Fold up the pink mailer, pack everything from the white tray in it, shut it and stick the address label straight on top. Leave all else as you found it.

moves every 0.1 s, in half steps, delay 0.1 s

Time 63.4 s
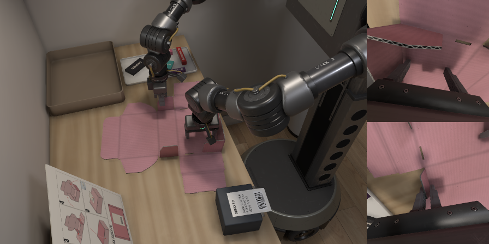C550 R472732473500600500507500400011e504635516 L508741439498597525400500491085e540642379

R497502500499500499497
hold
hold
hold
R497502503501500499497
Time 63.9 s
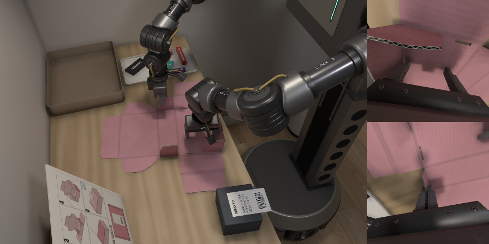C550 R472732472500600499507499400002e504635516 L508741439498597525400500492085e540642379

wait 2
R497502503501502499504 L503518503
hold
L503520503
R497500503501500501500
R499496501501500511500
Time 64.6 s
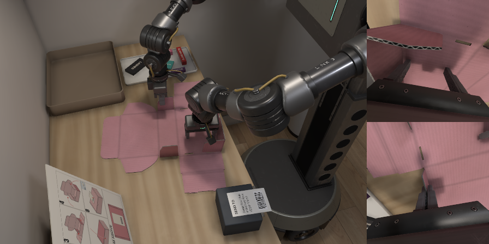C550 R472732473500600499507499400002e504635516 L508741439498597526400500492085e540642379

R499492501501500523500
R500488503499502531500
R503484503496502537500
R509484502496500540500 L503520503
R514482502499500540500e500514533
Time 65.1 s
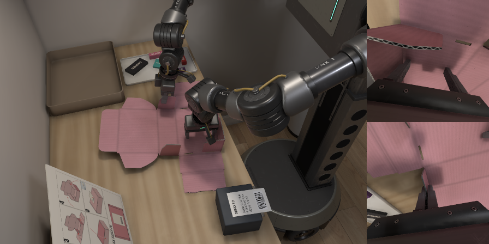C550 R474730473477597498507499400002e502635526 L507741439498597526400500491085e540642379

R518482501499500537500e504524525
R524484500499500528500e507530520
R531488499497500516500e512542519
R540492498e521562522
R547500496497498497504e529578521
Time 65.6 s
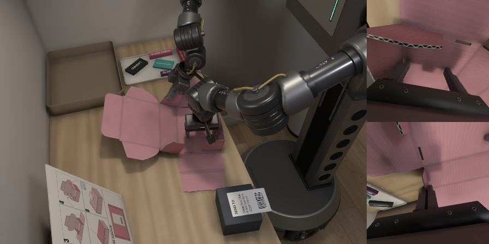C550 R479727474452588498506500400003e504641532 L508741440498597526400500494084e540642379

R548504495e535582518
R544510494e529562513
R532512491
hold
hold
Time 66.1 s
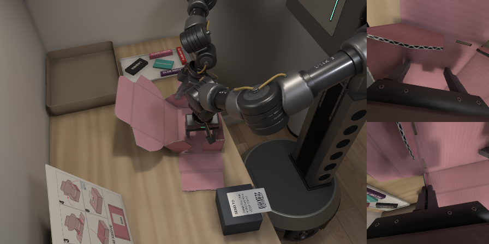C550 R487727475451587497506500400003e510657536 L508741440498597526400500494084e540642379

hold
R508510491498496493500
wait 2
R516510488499494477500e490482502
R523512486500492462500e481462497
R532518486501492455504e481458494
